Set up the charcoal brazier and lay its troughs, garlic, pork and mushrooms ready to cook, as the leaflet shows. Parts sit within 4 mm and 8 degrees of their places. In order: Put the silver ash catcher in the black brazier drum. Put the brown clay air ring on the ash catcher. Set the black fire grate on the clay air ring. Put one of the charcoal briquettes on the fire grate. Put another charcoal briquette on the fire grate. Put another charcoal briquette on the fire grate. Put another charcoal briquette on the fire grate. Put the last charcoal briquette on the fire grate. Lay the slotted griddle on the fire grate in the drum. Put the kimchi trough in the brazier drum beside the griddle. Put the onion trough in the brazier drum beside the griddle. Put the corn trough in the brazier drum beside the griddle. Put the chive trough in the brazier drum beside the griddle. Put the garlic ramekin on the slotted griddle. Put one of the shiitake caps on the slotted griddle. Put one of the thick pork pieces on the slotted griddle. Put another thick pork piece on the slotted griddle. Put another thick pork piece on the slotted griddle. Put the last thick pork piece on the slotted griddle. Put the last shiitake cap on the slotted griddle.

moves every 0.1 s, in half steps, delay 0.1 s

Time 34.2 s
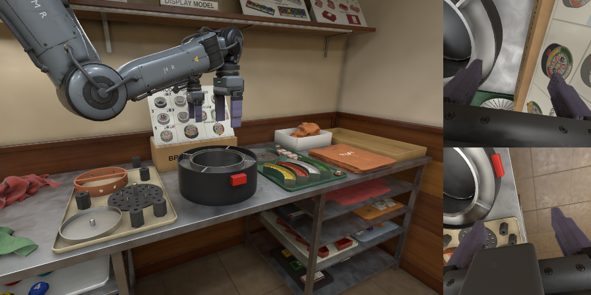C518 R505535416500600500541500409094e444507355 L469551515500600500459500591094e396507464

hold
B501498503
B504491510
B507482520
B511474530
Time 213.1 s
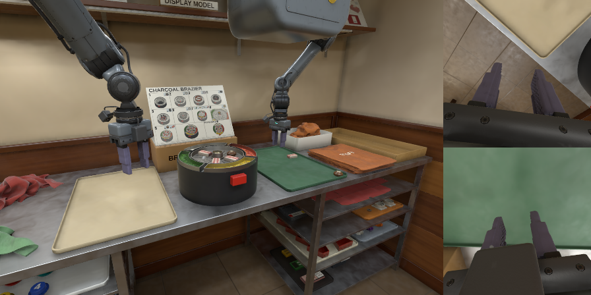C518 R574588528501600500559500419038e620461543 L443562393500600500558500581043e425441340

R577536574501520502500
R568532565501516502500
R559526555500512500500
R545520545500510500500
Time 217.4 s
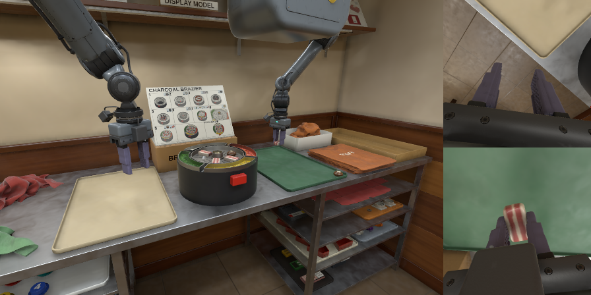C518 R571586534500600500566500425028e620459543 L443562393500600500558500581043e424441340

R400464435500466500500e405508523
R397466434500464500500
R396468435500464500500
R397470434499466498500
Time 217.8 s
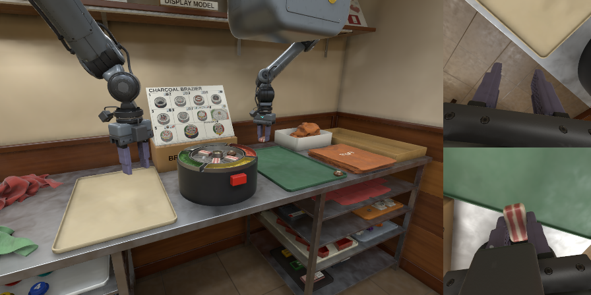C518 R545576518500600501585501448028e594462549 L443562393500600500558500581043e424441340

R396472432500468500500
R395476434500468500500
R395482434500470500500
R397490434500472500500
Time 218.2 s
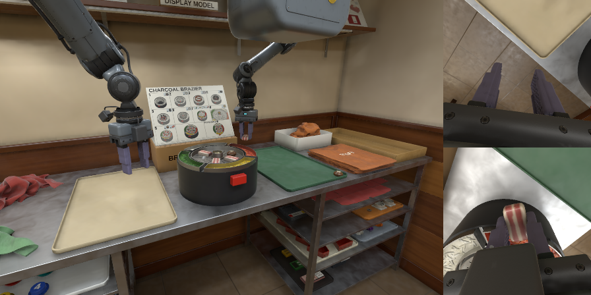C518 R525571505500600500595500468028e573464547 L443562393500600500558500581043e424441340

R403500435500474500500
R413514443500480500500
R428526454498484501500
R453538469498488501500
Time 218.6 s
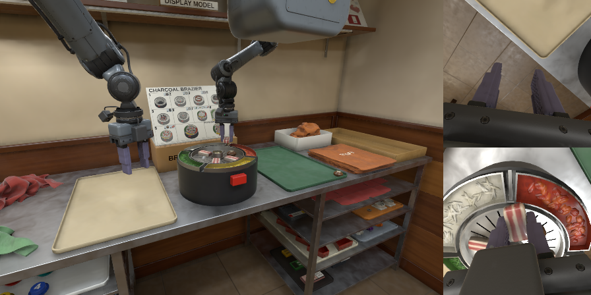C518 R502572489500600500599500488028e546468534 L443562393500600500558500581043e424441340

R474544484500492500500
R491536494
R497522499
R501512502
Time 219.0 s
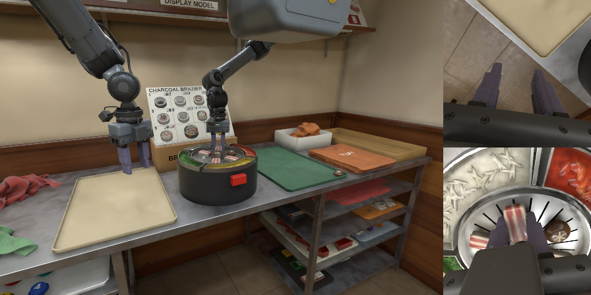C518 R497580486500600500600500493028e542472529 L443562393500600500558500581043e424441340

hold
R500500500
hold
hold
hold
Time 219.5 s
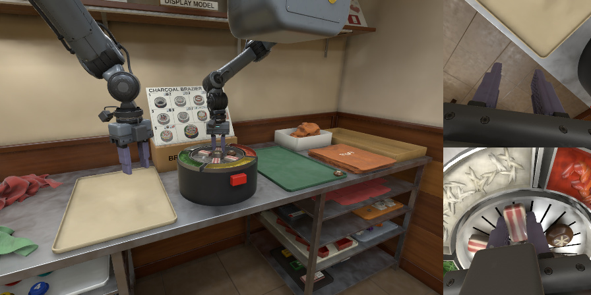C518 R497581486500600500600500493028e542473529 L443562393500600500558500581043e424441340

R500500500500498500510
hold
hold
hold
hold
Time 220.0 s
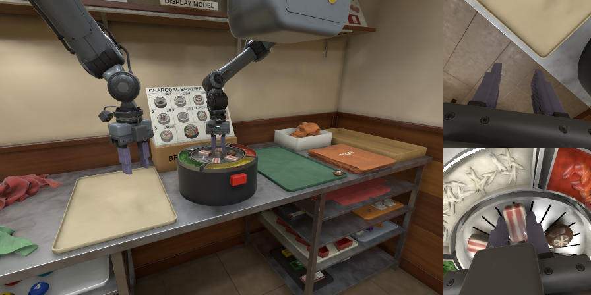C518 R497581486500600500600500494028e542473529 L443562393500600500558500581043e424441340

hold
hold
hold
R503468501500502500500
R512440499500506500505
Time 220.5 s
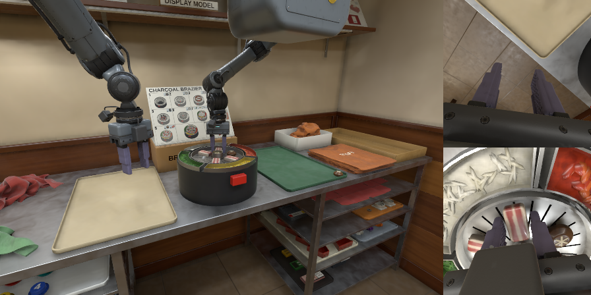C518 R497580486500600500600500494038e542473529 L443562393500600500558500581043e424441340

R546444503500514500500
R584464503500524500500
R613484506500534500500
R622500505500540500500
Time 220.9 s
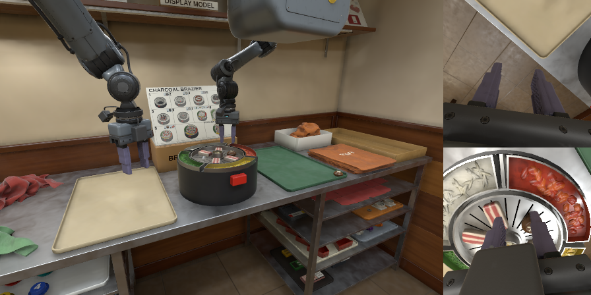C518 R513569487499600500597501476043e555468539 L443562393500600500558500581043e425441340

R625510502500546500500e593510531
R625514502499550498500
R624516505499552498500
R624518505500554500500
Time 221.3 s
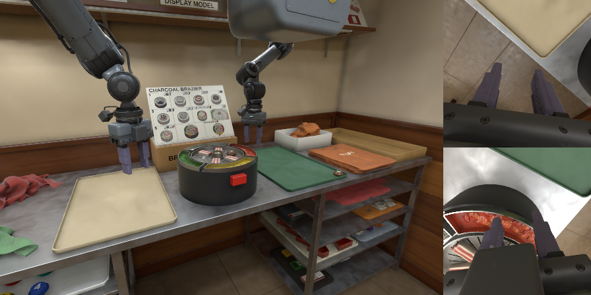C518 R537572488500600500584500446043e571470544 L443562393500600500558500581043e424441340

R623520504500558500500
R622522502500560500500
R620522503500558500500e670494469
R622524505500558500500e682484447
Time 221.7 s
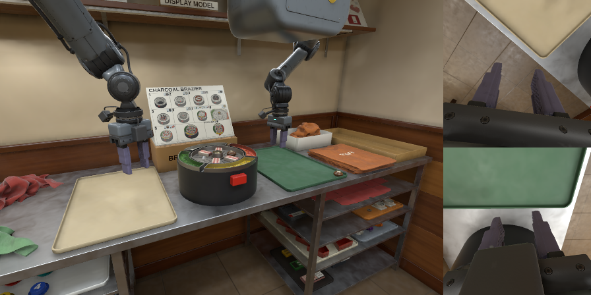C518 R564576488500600500552500415043e602471544 L443562393500600500558500581043e424441340

R623524504500558500500e669466436
R622526505500558500500e644454431
R620528506500554500500e612450437
R620530506501552502500
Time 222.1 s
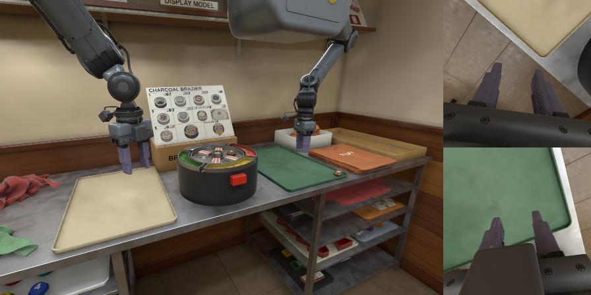C518 R595582489501600500505500400043e643462528 L443562393500600500558500581043e424441340

R615534506501548502500
R613536506501542502500
R597538504501536502500
R583538502500528500500
